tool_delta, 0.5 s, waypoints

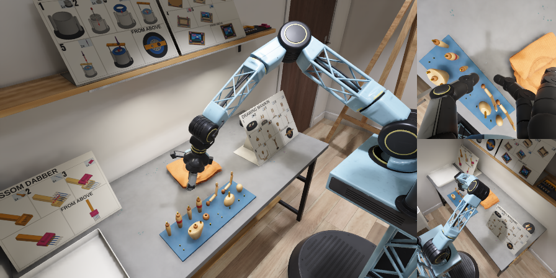R -120 719 734, -27 96 5, 1 -5 100, 31, tips 0 -28 175, 30 122 159, 0 26 178, -30 124 157. Base. Camera 880, -3 57 82, 100 6 0

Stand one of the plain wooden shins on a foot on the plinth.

R495425540500500500499t500500500i500504496m500500500r500500501 B500500500
